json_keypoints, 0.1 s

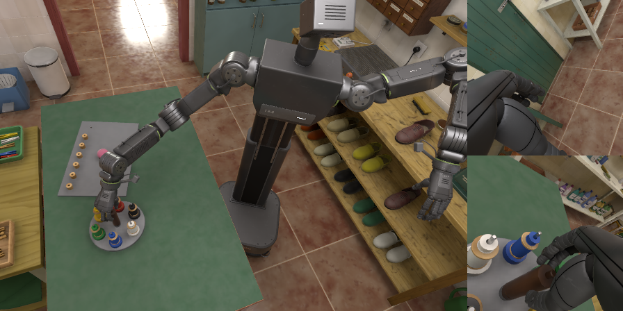R 498 -539 118, -2 -1 -100, 100 -8 -2, 32, tips 13 17 104, 20 63 106, 5 61 105, -8 34 51, -18 34 46. L 393 410 443, 0 0 -100, -100 0 0, 81, tips 13 10 103, 18 -89 104, 3 -90 105, -11 -90 102, -24 -88 86. Base. Camera 920 -146 1156, -61 -1 -79, -18 98 12
{"right": {"points": [499.9, -538.0, 237.8, 471.8, -536.9, 118.3, 523.8, -541.0, 117.4], "thumb": [12.6, 17.3, 104.1], "index": [19.9, 62.5, 105.7], "middle": [4.8, 61.5, 105.3], "ring": [-8.0, 34.1, 51.1], "little": [-18.4, 33.7, 46.2]}, "left": {"points": [393.1, 409.9, 563.4, 342.6, 409.8, 443.5, 443.2, 409.8, 443.4], "thumb": [12.6, 10.4, 103.3], "index": [17.7, -89.1, 104.2], "middle": [3.3, -89.5, 105.2], "ring": [-10.6, -90.1, 102.1], "little": [-23.7, -87.9, 85.7]}, "base": [0.0, 0.0, 0.000]}

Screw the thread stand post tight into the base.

{"right": {"points": [498.8, -540.6, 239.1, 474.3, -552.8, 119.3, 521.9, -529.7, 118.9], "thumb": [12.4, 17.5, 104.1], "index": [19.9, 61.5, 105.8], "middle": [4.8, 62.3, 105.3], "ring": [-8.0, 34.1, 55.1], "little": [-18.3, 33.5, 48.0]}, "left": {"points": [393.6, 410.1, 563.2, 343.1, 409.9, 443.3, 443.7, 409.9, 443.2]}, "base": [-0.1, 0.0, 0.000]}
